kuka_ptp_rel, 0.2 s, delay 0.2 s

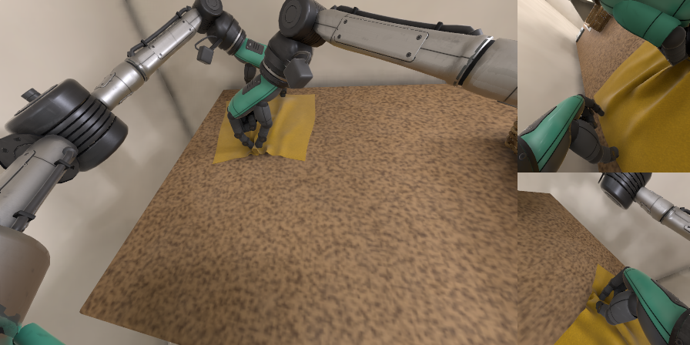R joints 114 -6 -86 54 118 -70 -51, 543 199 814, -1 -1 -100, -30 95 -1, 0, tips 16 39 123, 17 54 124, 7 44 65, -10 42 58, -22 41 52. L joints 107 36 -71 49 107 -76 -75, 737 235 819, 23 4 -97, -16 99 0, 43, tips 15 -7 125, 15 -86 125, 6 -44 74, -10 -40 66, -22 -39 60. Torso joints 81. Base. Head 22 28. Camera 243 34 1094, 59 33 -74, 35 -93 -14

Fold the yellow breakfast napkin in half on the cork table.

R: PTP_REL {A1 -0.01, A2 -0.03, A3 0.00, A4 -0.08, A5 0.01, A6 -0.02, A7 -0.04}
R: SET_middle({middle_x 0.0, middle_y 0.6, middle_z 2.3})
R: SET_ring({ring_x 0.1, ring_y -1.0, ring_z 2.7})
R: SET_little({little_x -0.4, little_y -0.4, little_z 1.1})
L: PTP_REL {A1 -0.32, A2 1.65, A3 -0.27, A4 3.09, A5 -0.93, A6 1.38, A7 3.92}
L: GRIP(36.9)
L: SET_thumb({thumb_x 0.1, thumb_y -1.2, thumb_z 0.0})
